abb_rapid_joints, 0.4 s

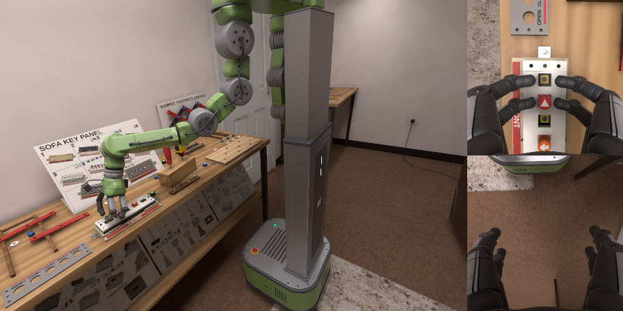R joints 101 -16 8 74 160 78 56, 67 -422 639, -1 0 -100, 100 -1 -1, 126, tips 18 -74 147, 18 74 147, -18 74 147, -18 -74 147. L joints 61 5 42 46 146 86 -85, 351 701 858, 1 37 -93, 100 -2 0, 24, tips 18 20 130, 18 -20 131, -18 -21 131, -18 21 131. Torso joints 790. Base. Camera -381 857 1330, 59 -69 -43, -78 -62 -9
T_ROB_R: MoveAbsJ [101.0,-16.3,8.1,74.3,159.7,78.4,56.4], vmax, fine, tool0;
T_ROB_R: g_MoveTo 126.1;
T_ROB_R: Set_thumb [18.4,-73.9,146.7];
T_ROB_R: Set_index [18.4,73.7,146.7];
T_ROB_R: Set_middle [-18.4,73.7,146.7];
T_ROB_R: Set_ring [-18.4,-73.7,146.7];
T_ROB_L: MoveAbsJ [60.8,4.9,41.8,46.2,146.3,86.0,-85.3], vmax, fine, tool0;
T_ROB_L: g_MoveTo 24.5;
T_ROB_L: Set_thumb [18.5,20.1,130.4];
T_ROB_L: Set_index [18.4,-20.4,130.9];
T_ROB_L: Set_middle [-18.4,-20.8,130.6];
T_ROB_L: Set_ring [-18.4,20.6,130.6];
Set_torso [789.7];
Set_base [0.0,0.0,0.0];

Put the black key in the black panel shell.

T_ROB_R: MoveAbsJ [101.1,-16.3,8.1,74.3,159.8,78.4,56.3], vmax, fine, tool0;
T_ROB_R: Set_index [18.4,73.6,146.7];
T_ROB_R: Set_middle [-18.4,73.6,146.7];
T_ROB_R: Set_ring [-18.4,-73.6,146.7];
T_ROB_L: MoveAbsJ [60.8,4.2,42.6,46.8,146.0,86.9,-85.7], vmax, fine, tool0;
T_ROB_L: g_MoveTo 24.1;
T_ROB_L: Set_thumb [18.4,19.5,130.4];
T_ROB_L: Set_index [18.4,-20.6,130.8];
T_ROB_L: Set_middle [-18.4,-20.6,130.5];
T_ROB_L: Set_ring [-18.4,20.5,130.4];
Set_base [0.0,-0.1,0.0];
